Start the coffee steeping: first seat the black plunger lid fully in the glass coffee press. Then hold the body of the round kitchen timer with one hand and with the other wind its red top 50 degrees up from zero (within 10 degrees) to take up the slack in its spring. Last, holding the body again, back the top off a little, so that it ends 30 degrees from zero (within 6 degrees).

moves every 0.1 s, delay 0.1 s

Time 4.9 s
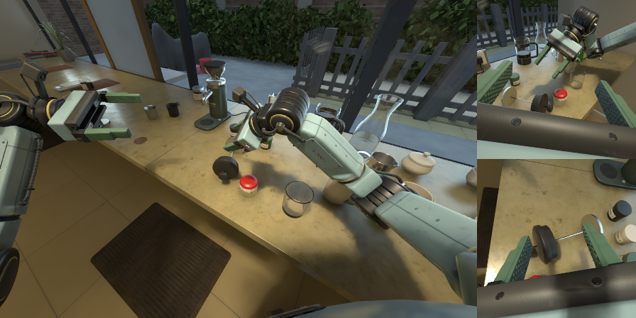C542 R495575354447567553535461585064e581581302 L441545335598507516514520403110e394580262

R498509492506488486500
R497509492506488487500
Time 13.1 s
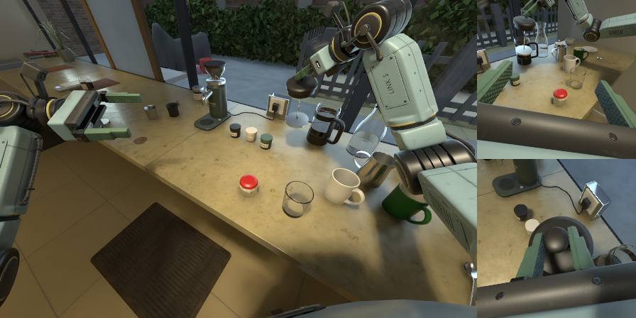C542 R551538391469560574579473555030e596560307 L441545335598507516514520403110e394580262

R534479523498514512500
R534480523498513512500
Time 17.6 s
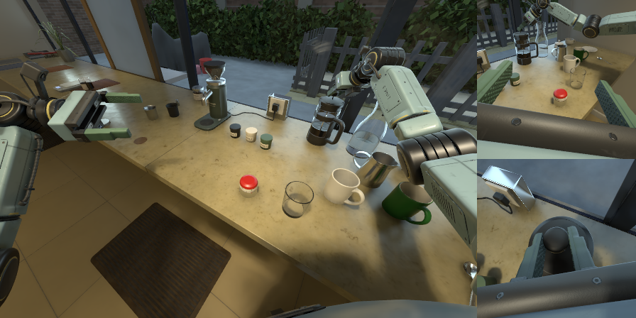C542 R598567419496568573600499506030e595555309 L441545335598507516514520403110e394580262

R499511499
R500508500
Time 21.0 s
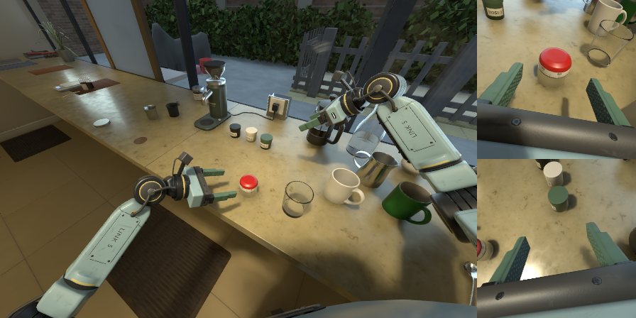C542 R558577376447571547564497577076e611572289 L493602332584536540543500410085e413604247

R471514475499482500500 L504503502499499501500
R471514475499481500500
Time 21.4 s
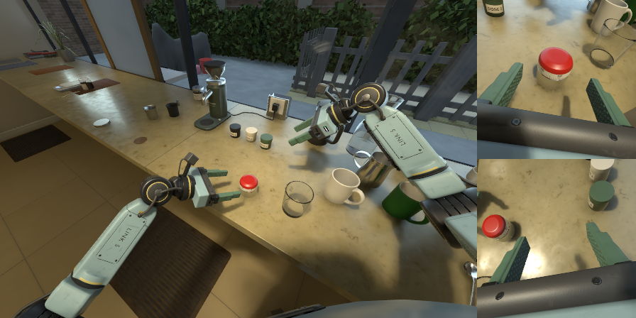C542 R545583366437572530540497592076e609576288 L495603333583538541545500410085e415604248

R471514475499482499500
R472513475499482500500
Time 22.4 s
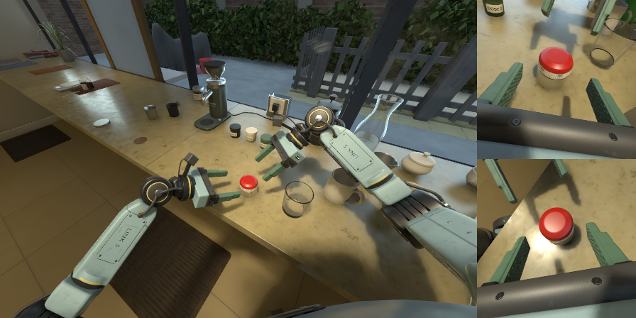C542 R517598342433573487480499598076e595584293 L495603333583538541545500410085e415604247

R496504498
R499501500500499500500
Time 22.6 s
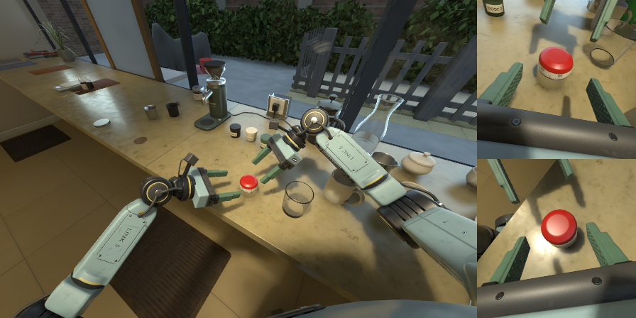C542 R516600342434573484477500597076e594585293 L495603333583538541545500410085e415604247

hold
hold
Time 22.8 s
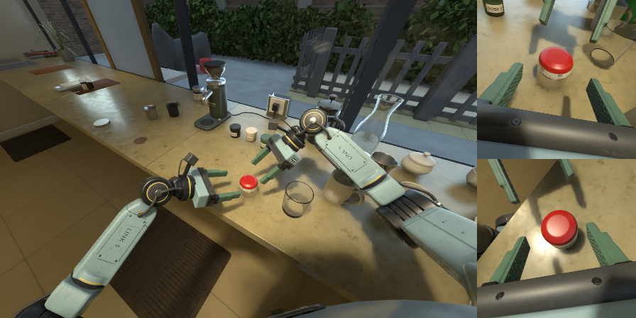C542 R515600342434573484476500597076e593585293 L495603333583538541545500410085e415604247

L504503502
R500501500 L509508504
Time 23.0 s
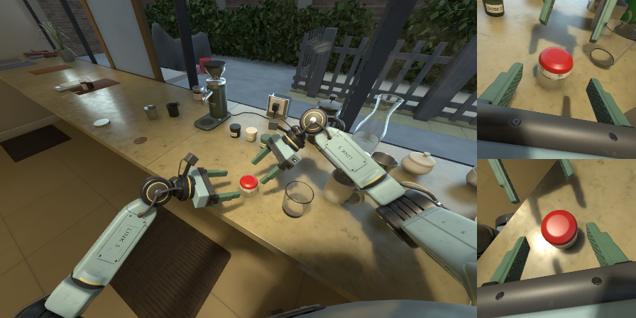C542 R515600342434573484476500597076e593585293 L495603333583538541545500410085e415604247

R498505500 L515514507
R495509500 L520520510500500500496
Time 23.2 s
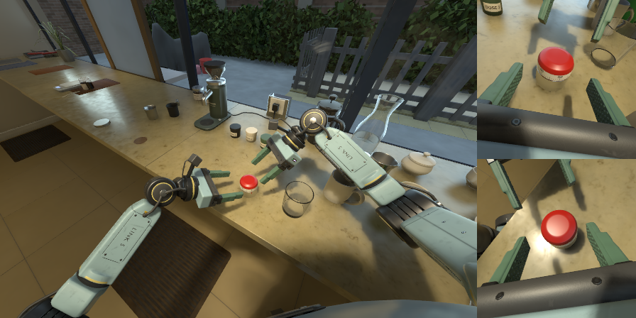C542 R515600342434573484477500597076e593585293 L497606334583538541544500410085e417605248

R491515499500501501500 L522522511
R488518498499501501497 L521521511500500500494
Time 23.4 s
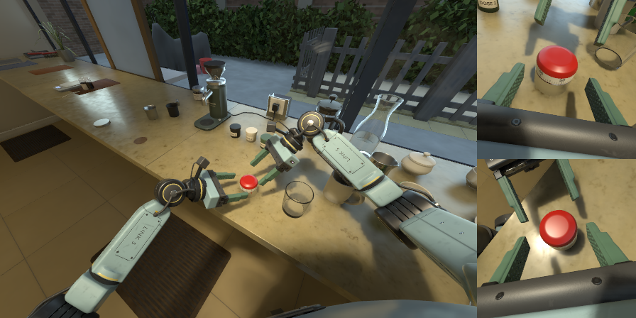C542 R514602342434573484477500597076e593585293 L502610337583538541544500410081e421605249

R487517498 L518518508
R488513499500500501500 L514515506
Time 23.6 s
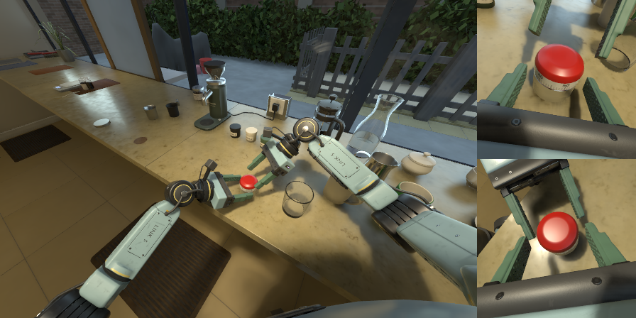C542 R511606341433572484477501597073e591587292 L506614339583537541544500410075e425605251

R491510498 L509511505
R494506498 L506507503
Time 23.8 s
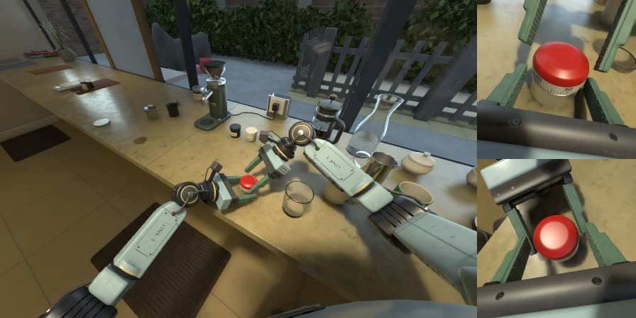C542 R509609341432572484477500597073e590589292 L509617340583537541544500410075e428606252

hold
R500501500 L500501500500500500497
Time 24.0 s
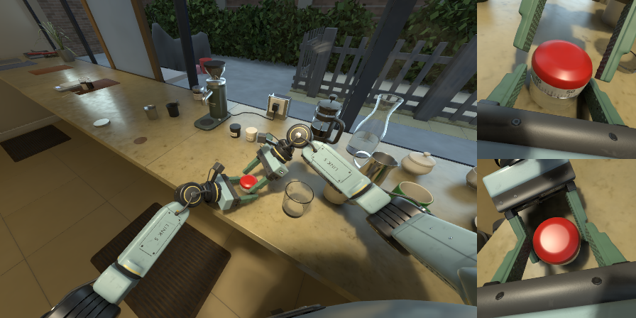C542 R508610340432572484477500597073e589589292 L510619341583537541544500410075e429606253

R500500500500500500460
R500500500500500500460 L500500500500500500460
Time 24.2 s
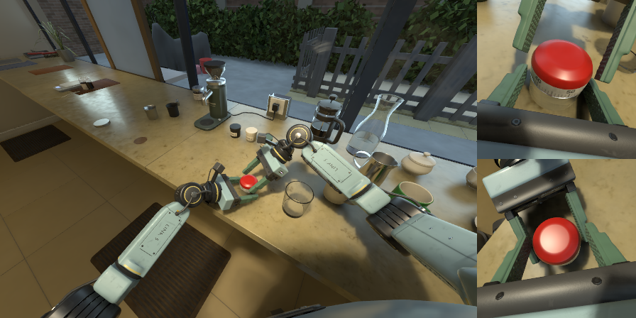C542 R508610340432572484477500597072e589589291 L510619341583537541544500410072e429606253

R500500500500500500460 L500500500500500500460
R500500501501500500490 L501500499500500500460
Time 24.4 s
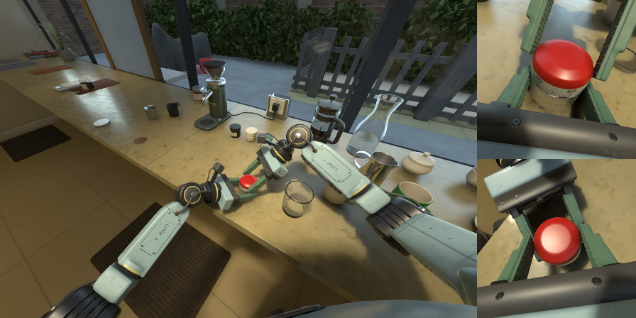C542 R508610340432572484477500597061e589589291 L510619341583537541544500410061e429605253

R500500501501500500490 L501500499500500500490
R500500501500501500490 L501500499500500500490
L500500499500500500490
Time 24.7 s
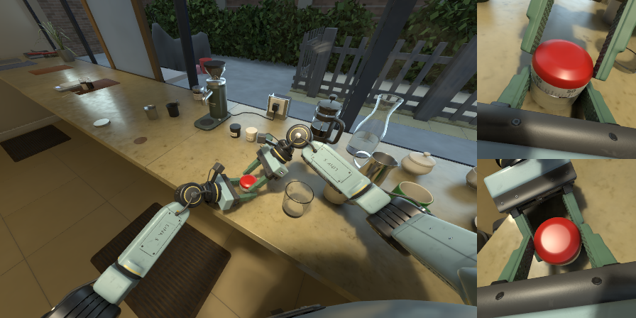C542 R508610340432572484477500597061e589589291 L510619341583537541545500410061e429606253

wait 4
R500500502500506500500
R500499502501512500500
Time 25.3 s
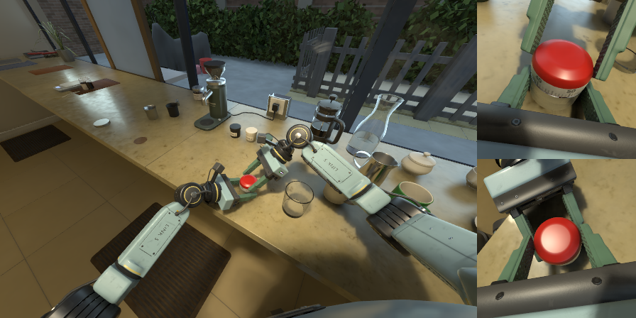C542 R508610340432572484477500597061e589589291 L510619341583537541545500410061e429606253

R500499502501516500500e507508487
R500499502500518500500
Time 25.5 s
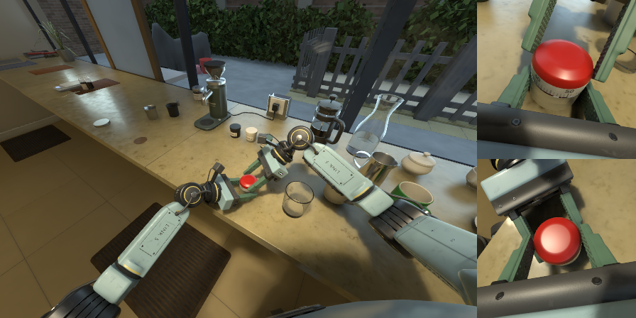C542 R508610340431572489485500599061e591590290 L510619341583537541544500410061e429606253

R499499503500520500500
R500499503501520500500 L501500499500500500500
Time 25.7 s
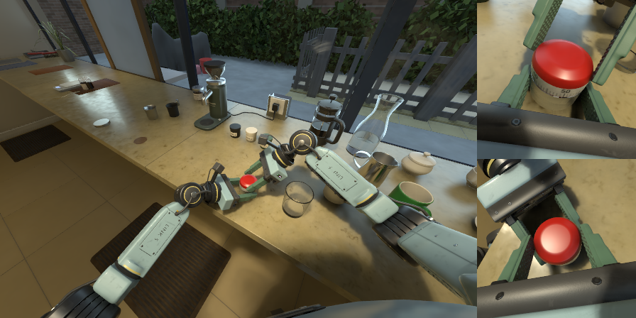C542 R508610340431572498497500600061e592592287 L510619341583537541544500410061e429606253

R500499503501520500500 L501500499
R500499503500520500500
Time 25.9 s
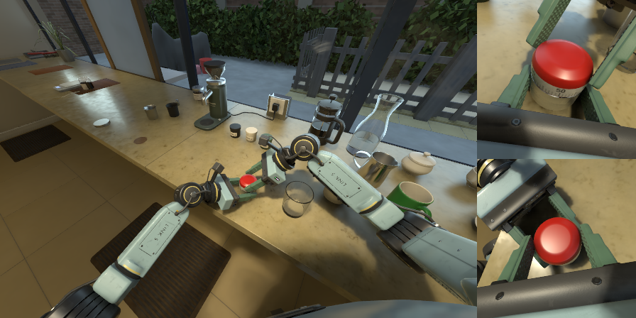C542 R508610341431572508511500599061e594593284 L510619341583537541544500410061e429606253

R500499503500520501500
R500499503501520501500
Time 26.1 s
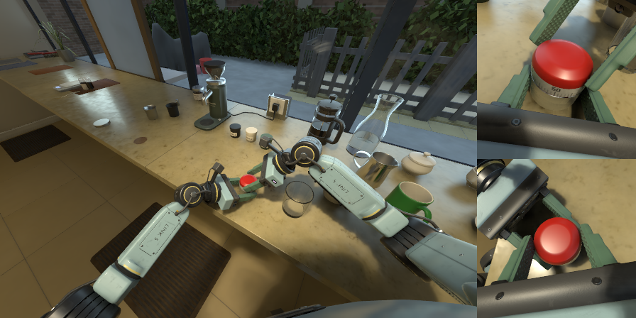C542 R508610341433573517525500597061e594595281 L510619341583537541544500410061e429606253

R501499503501520500500
R501499503501519500500
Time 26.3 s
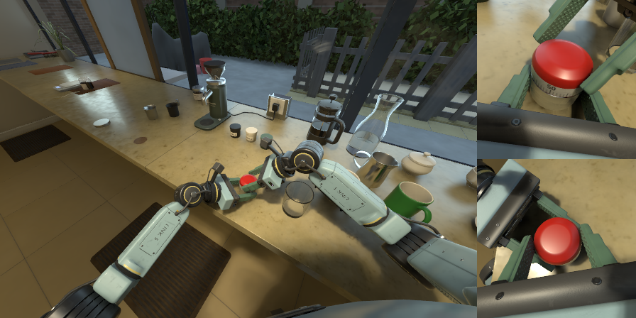C542 R508610341436572527538500592061e594597279 L510619341583537541544500410061e429605253

R501499503501516500500
R501499503501512500500e490509492
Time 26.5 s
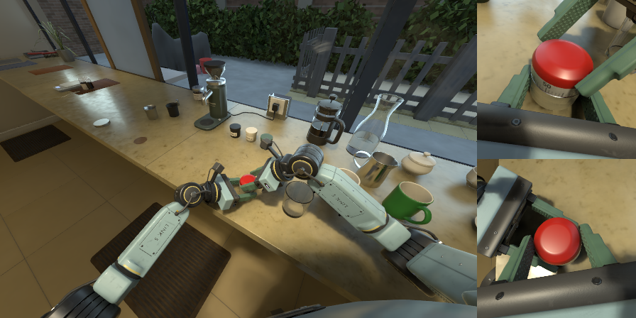C542 R508610341440572535551500586061e593598276 L510619341583537541544500410061e429606253

R500499503500507500500
hold
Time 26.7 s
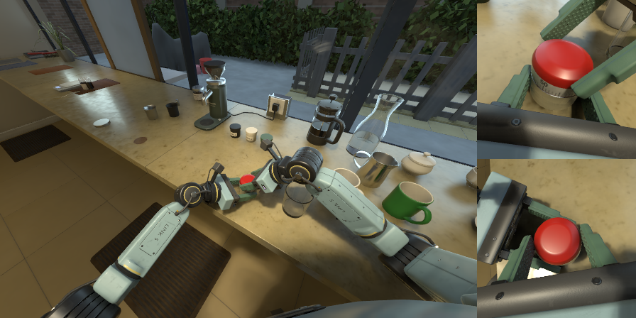C542 R508610341444572540558500582061e592600275 L510619341583537541544500410061e429606253

R500499502
R501499502501501500500
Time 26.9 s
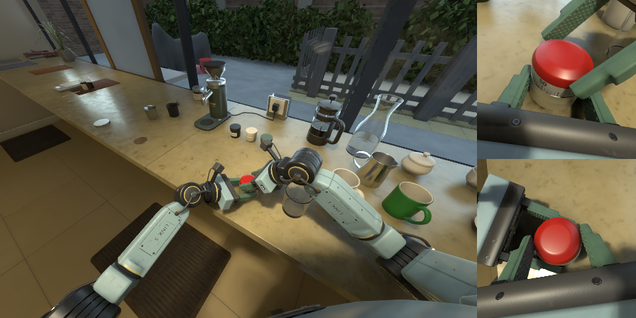C542 R508610341444573541559500581061e591601274 L510619341583537541544500410061e429605253

hold
R500499502501497501500
R500498502502493501500
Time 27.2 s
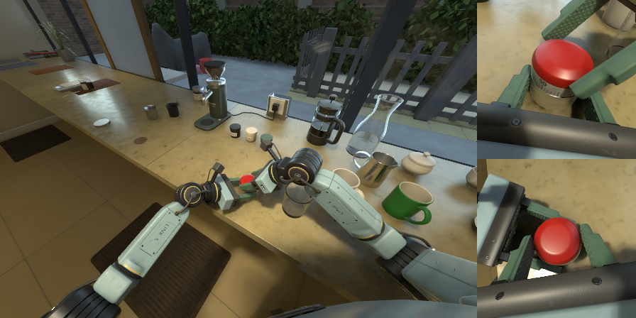C542 R508610341444572541559500581061e591601274 L510619341583537541544500410061e429605253

R500498502502488500500
R500498501501486500500
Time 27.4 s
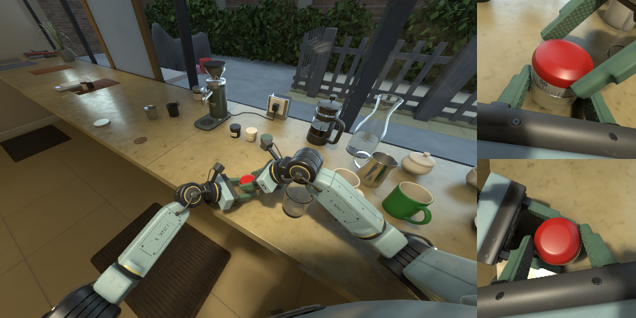C542 R508610341442572538556500583061e592600275 L510619341583537542545500411061e429606253

R499499501501485500500
R499499501502485500500
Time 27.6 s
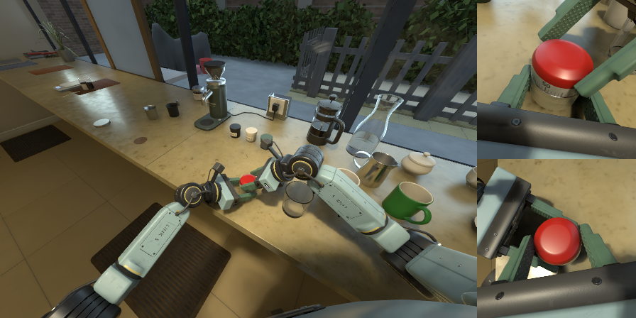C542 R508610341439572532547500588061e593598277 L510619341583537542545500411061e429606253

R499498501502487500500
R500498501501491500500
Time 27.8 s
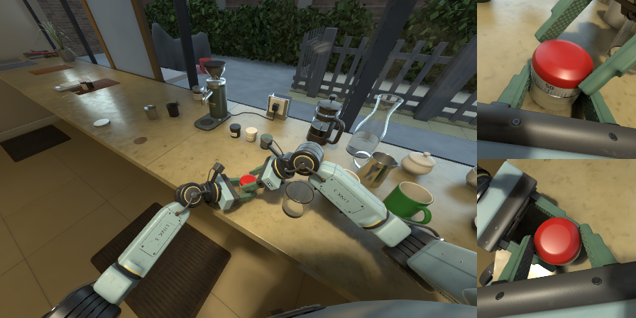C542 R508610341435572526537500593061e594596279 L510619341583537542545500411061e429606253

R500498501501495501500
hold
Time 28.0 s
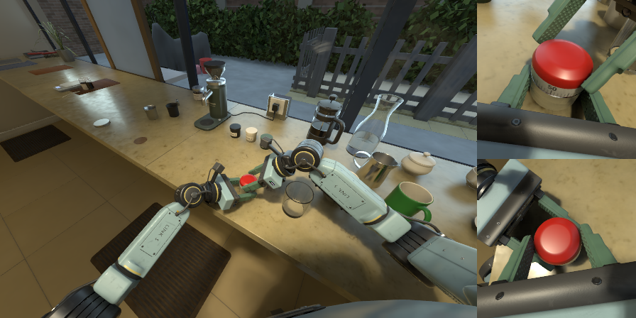C542 R508610341434572521530500595061e595595280 L510619341583537542545500411061e429606253

hold
R500500500500500500500 L500500500500500500500
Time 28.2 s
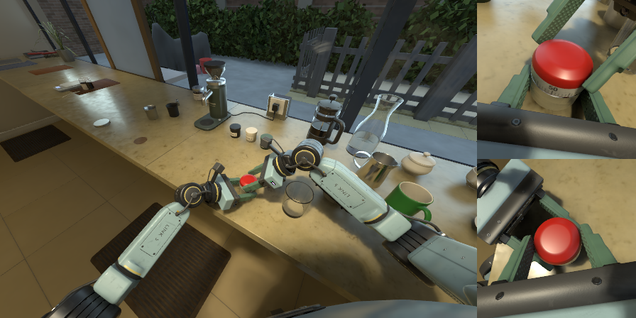C542 R508610341433572520529500596061e595595280 L510619341583537542545500411061e429606253

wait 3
R500500500500500500514 L500500500500500500517
hold
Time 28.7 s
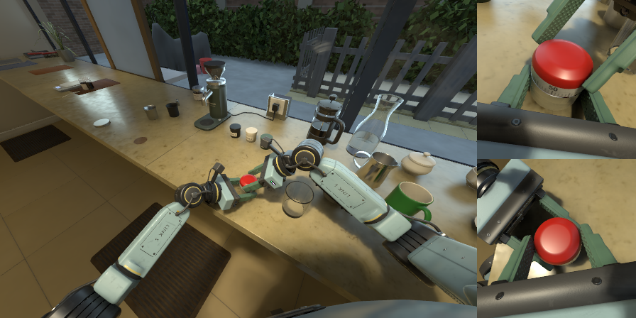C542 R508610341433572520529500596061e595595280 L510619341583537542545500411061e429606253

hold
hold
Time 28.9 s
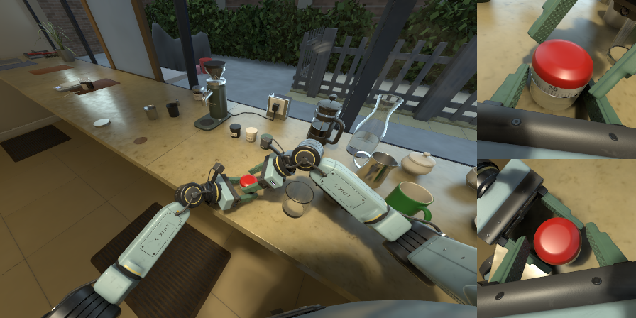C542 R508610341433572520529500596075e595595280 L510619341583537542545500411077e429606253

hold
R502496499500499500500 L497498497500501500500
R505492499501498500500 L494497494500502500500
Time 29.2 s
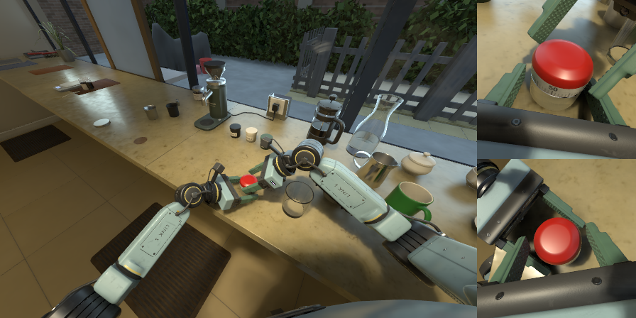C542 R508610341433572520529500596075e595595280 L510619341583537542545500411078e429606253

R512485497 L488494492
R519479495500500499505 L483489490500501500503
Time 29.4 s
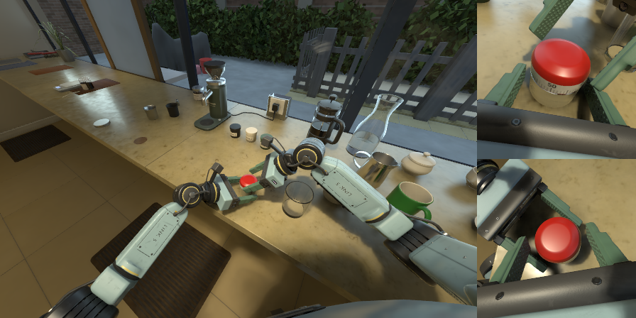C542 R509609341433572520528499596075e596594280 L509618340583537541544500410078e428606252

R524473493 L477484488
R526469492500500500509 L473479487500500500506
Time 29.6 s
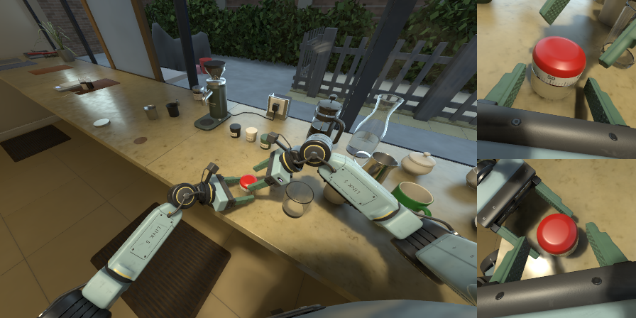C542 R513604340433572520528499596075e599592280 L505616338583537540543500410078e424606250

R526468492 L471475487
R525469492 L472474487
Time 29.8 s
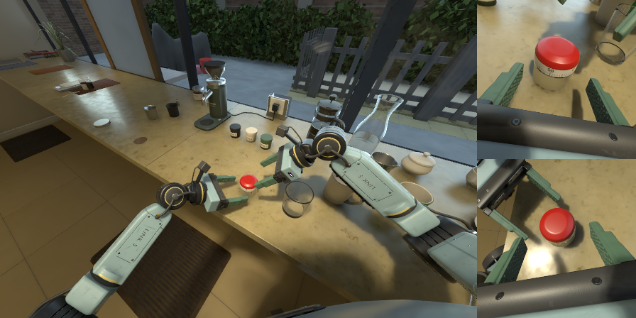C542 R518597338433572520528499596084e604588280 L499612335583538540544500410084e419605248

R520475494 L478479490
R513484496 L485486493
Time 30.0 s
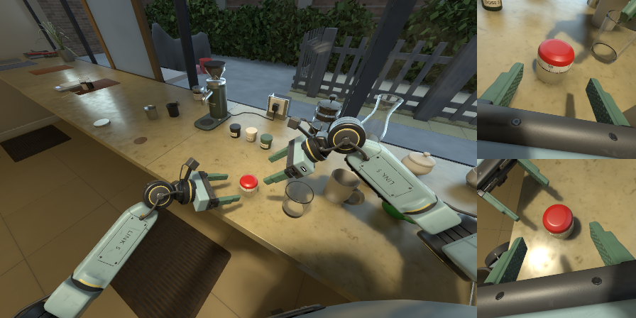C542 R524590337433572520528499596084e609585279 L493606332583537541544500410084e413604246

R507492499 L492493497
L498498499
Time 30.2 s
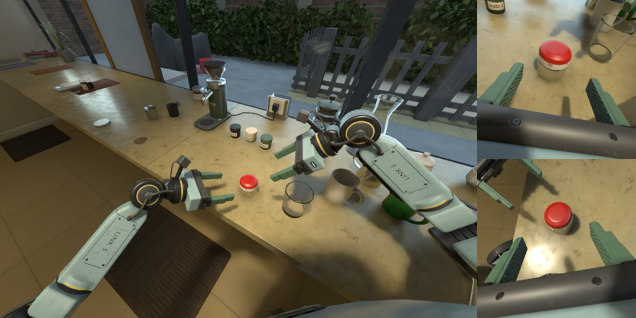C542 R527587336433572520528499596084e612582279 L490602331583538540544500410084e410603245

R500500500
hold
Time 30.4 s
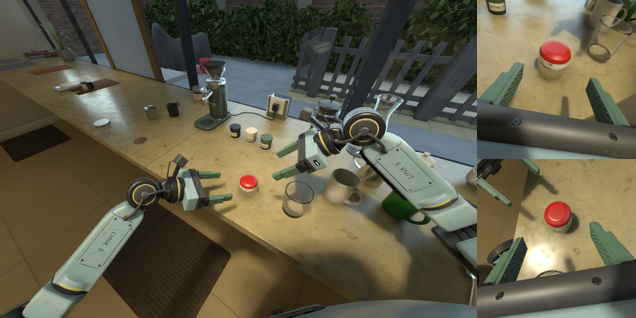C542 R528586336433572520528499596084e612582279 L489602330583537540543500410084e409603245

hold
hold
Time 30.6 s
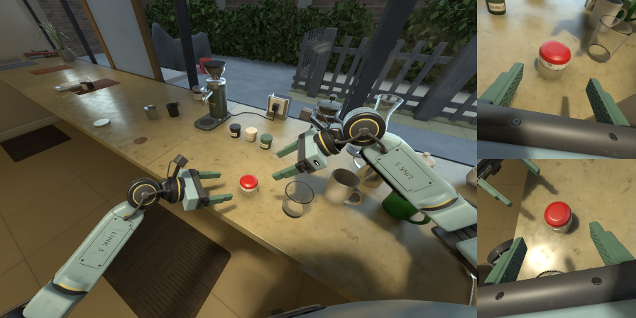C542 R528586336433572520528499596084e612582279 L489602330583537540543500410084e410603245

hold
hold
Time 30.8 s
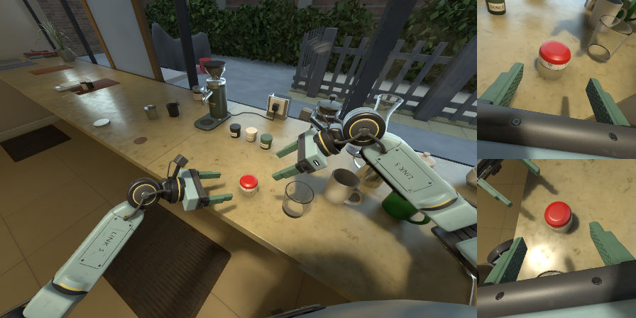C542 R528586336433572520528499596084e612582279 L489602330584537540543500410084e410603245

hold
hold
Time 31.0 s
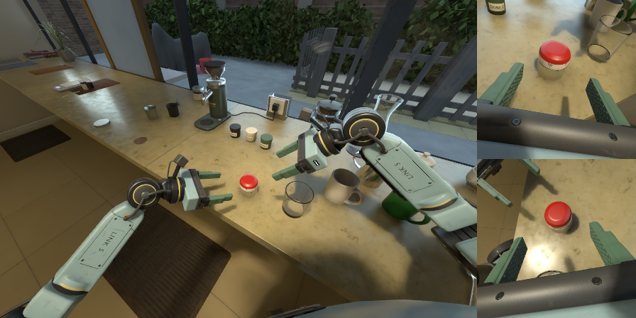C542 R528586336433572520528499596084e612582279 L489602330584537540543500410084e410603245

hold
hold
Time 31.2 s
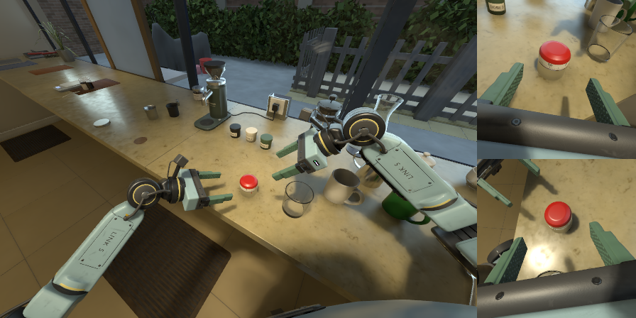C542 R528586336433572520528499596084e612582279 L489602330584537540543500410084e410603245

done
